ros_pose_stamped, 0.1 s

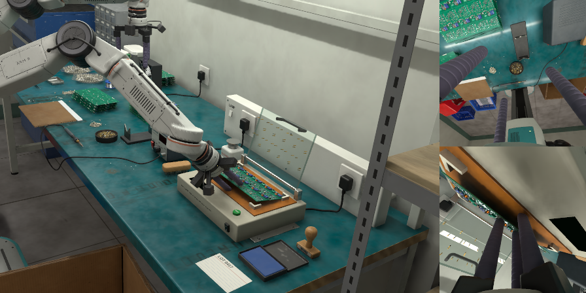R 712 -679 80, 71 0 -71, -71 0 -71, 31. L 690 -72 294, 0 0 -100, 0 -100 0, 116. Camera -51 -1662 748, 53 74 -41, 83 -56 7
right_pose: {position: {x: 0.7120, y: -0.6791, z: 0.0797}, orientation: {x: -0.654, y: 0.652, z: -0.270, w: 0.272}}
right_gripper: {position: 0.0306}
left_pose: {position: {x: 0.6904, y: -0.0716, z: 0.2942}, orientation: {x: -1.000, y: 0.000, z: 0.001, w: 0.001}}
left_gripper: {position: 0.1160}

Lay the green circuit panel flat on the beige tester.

right_pose: {position: {x: 0.7000, y: -0.6793, z: 0.0810}, orientation: {x: -0.655, y: 0.652, z: -0.270, w: 0.268}}
right_gripper: {position: 0.0366}
left_pose: {position: {x: 0.6903, y: -0.0716, z: 0.2943}, orientation: {x: -1.000, y: 0.000, z: 0.001, w: 0.001}}
